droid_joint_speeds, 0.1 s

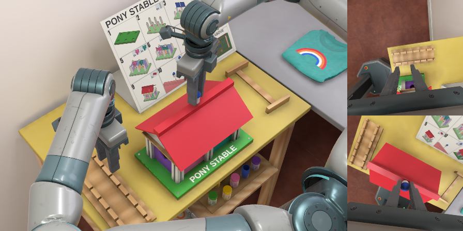R joints 96 12 -83 102 -83 96 -104, 527 40 965, 1 0 -100, 25 -97 0, 25. L joints 109 60 -98 115 102 -93 -39, 525 340 974, 0 -1 -100, 100 -7 0, 34. Torso joints 619. Base. Camera -26 666 1908, 45 -44 -78, -70 -71 0

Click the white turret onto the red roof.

[-0.06, 0.01, -0.04, 0.04, -0.07, -0.04, 0.02, 0.88, 0.00, 0.00, 0.00, 0.00, 0.00, 0.00, 0.00, 0.73, 0.000, 0.000, 0.000, 0.00]
